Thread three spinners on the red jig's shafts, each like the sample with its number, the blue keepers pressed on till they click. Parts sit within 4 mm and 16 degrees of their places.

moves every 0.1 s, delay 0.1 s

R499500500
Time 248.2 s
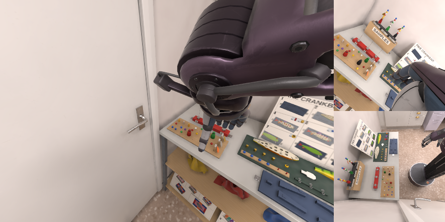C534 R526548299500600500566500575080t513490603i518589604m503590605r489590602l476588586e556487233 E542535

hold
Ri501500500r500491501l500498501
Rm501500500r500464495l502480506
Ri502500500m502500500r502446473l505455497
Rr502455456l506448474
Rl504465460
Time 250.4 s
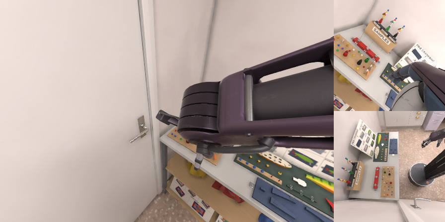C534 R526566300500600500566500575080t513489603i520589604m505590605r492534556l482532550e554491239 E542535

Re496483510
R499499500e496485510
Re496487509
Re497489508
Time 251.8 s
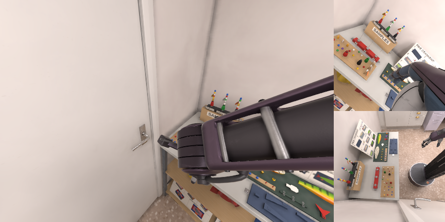C534 R526580299500600500566500575080t513489603i520589604m505590605r492534556l482532550e551493247 E542535

R498501498499501503500
R494502496498503507500
R490503494497505512500
R486504492496507518500
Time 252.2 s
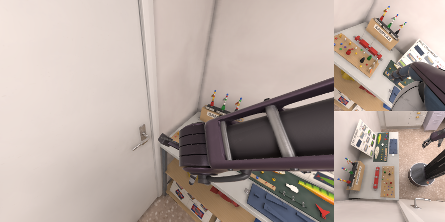C534 R524580298493600498568506573080t513489603i520589604m505590605r492534556l482532550e552494247 E542535

R483504489495509523500
R480501487493512528500e537517500
R477497485490515533500e543523499
R476492485488518537500e546528497
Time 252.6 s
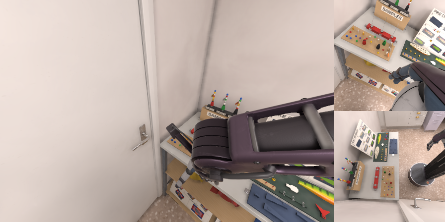C534 R515581293456590494570538560080t513489603i520589604m505590605r492534556l482532550e564498247 E542535

R478485487486521541500e549534494
R481478489483523544500e551541491
R487472492480526546500e551548486
R497466496477528548500
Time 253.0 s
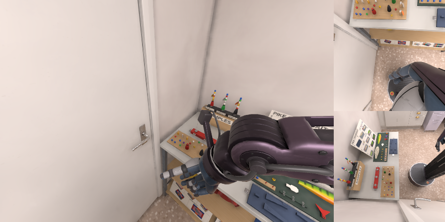C534 R505572288412547500545585526080t513489603i520589604m505590605r492534556l482532550e584512245 E542535

R509462501474530550500
R522463506471531552500
R537467510469532552500
R552474512466533552500
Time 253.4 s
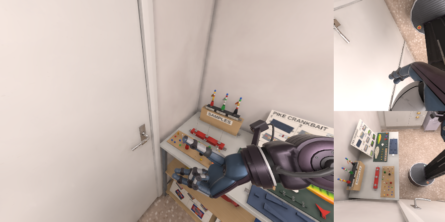C534 R511555290409483539475595481080t513489603i520589604m505590605r492534556l482532550e603535234 E542535

R563486512465532551500
R573499509464532551500
R579513504463532550500
R581525496463531549500
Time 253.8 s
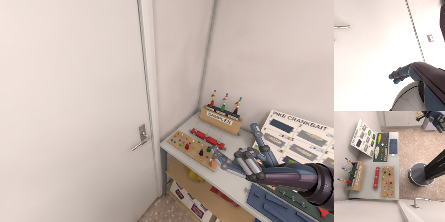C534 R542550296463468587410534474080t513489603i520589604m505590605r492534556l482532550e611559210 E542535

R580537487463531548500
R575545478464531546500
R567551469465531543500
R558553462467530540500
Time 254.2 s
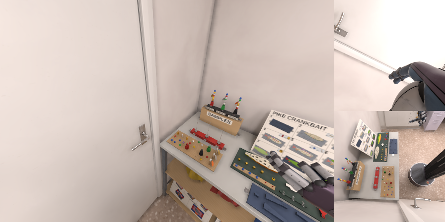C534 R577568290515515598409463520080t513489603i520589604m505590605r492534556l482532550e607568182 E542535

R549551456468529537500
R539548452469528534500
R530543451471527531500
R522537452473525527500e482461479
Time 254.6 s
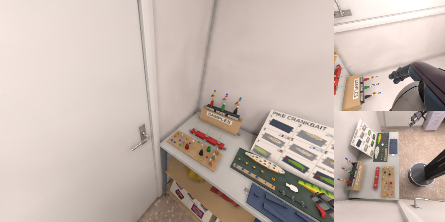C534 R598591270528568568455447572080t513489603i520589604m505590605r492534556l482532550e598560161 E542535

R515531453475523524500e485458486
R508525458477521520500e488460492
R504520463479519517500e491463499
R501515467481517515500e493466503
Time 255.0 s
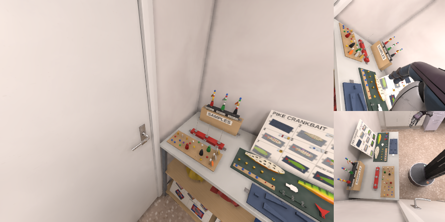C534 R604605249516594530499470595080t513489603i520589604m505590605r492534556l482532550e591544155 E542535

R499511472484514512500e494471505
R498508478487512509500e496476506
R498506483489509507500
R498504488492506505500
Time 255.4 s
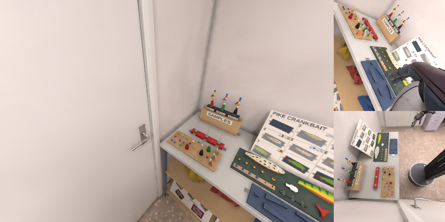C534 R603610237504600506522493597080t513489603i520589604m505590605r492534556l482532550e589532156 E542535

R498502494495504503500
R498501498
hold
hold
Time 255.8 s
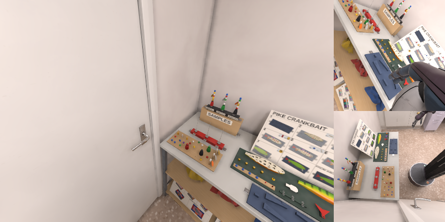C534 R603611234500600500527500596080t513489603i520589604m505590605r492534556l482532550e589528158 E542535

hold
hold
hold
R499500502
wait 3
B504502505
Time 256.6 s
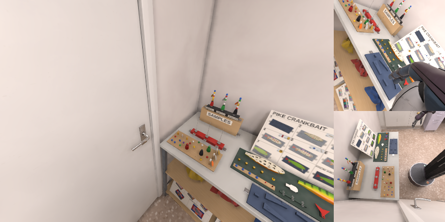C534 R603611234500600500527500596080t513489603i520589604m505590605r492534556l482532550e589529158 E542535

B512506515
R499500503 B523511528
B534517542
R501501507 B543522553
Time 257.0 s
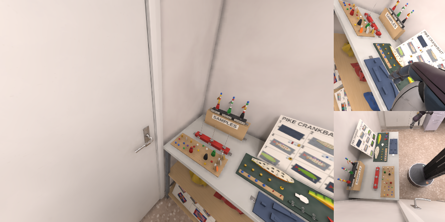C534 R603611235500600501527499596080t513489603i520589604m505590605r492534556l482532550e588529156 E542535

B549526562
B554529568
B557531571
B557531571
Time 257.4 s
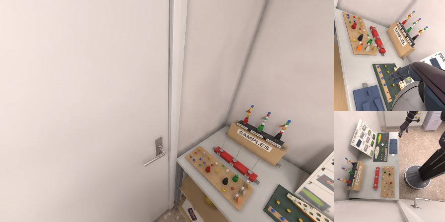C534 R602611234500600500527500596080t513489603i520589604m505590605r492534556l482532550e586529152 E542535

B555530570
B551528565
B545524557
B537519547
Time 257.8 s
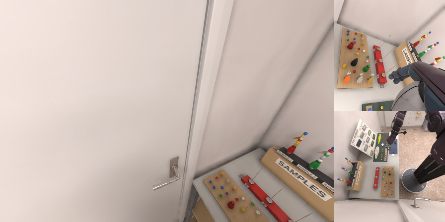C534 R602611234500600500527500596080t513489603i520589604m505590605r492534556l482532550e586529152 E542535

B527514535
B517508521
hold
hold
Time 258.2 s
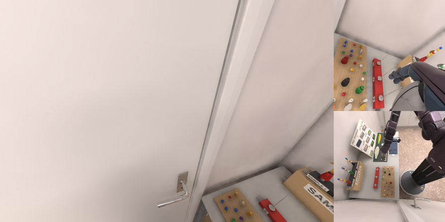C534 R602611233500600500527500596080t513489603i520589604m505590605r492534556l482532550e588528155 E542535

hold
hold
hold
hold
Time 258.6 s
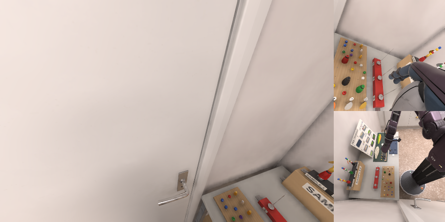C534 R603611234500600500527500596080t513489603i520589604m505590605r492534556l482532550e589529158 E542535

hold
hold
hold
E492502
